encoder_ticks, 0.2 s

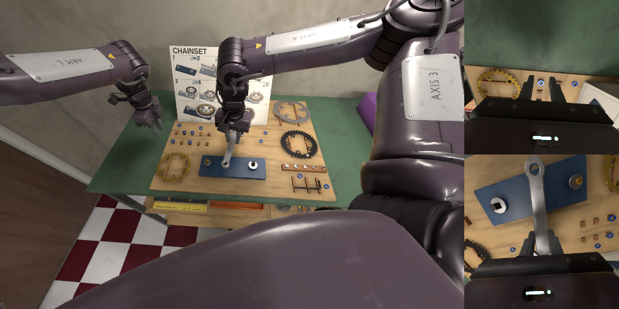R joints 118 34 -118 105 -72 19 12, 474 -151 943, 0 0 -100, 55 84 0, 26. L joints 113 6 -134 61 -63 39 33, 621 110 934, 0 0 -100, 92 -39 0, 30. Torso joints 688. Base. Camera 125 -24 1387, 53 -19 -83, -33 -94 0
3389,2434,701,3248,1228,2261,2186,26,3328,2111,523,2737,1330,2493,2422,30,688,0,0,2048

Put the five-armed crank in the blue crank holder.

3401,2452,707,3313,1231,2250,2527,0,3328,2111,524,2738,1330,2492,2423,30,688,0,0,2048
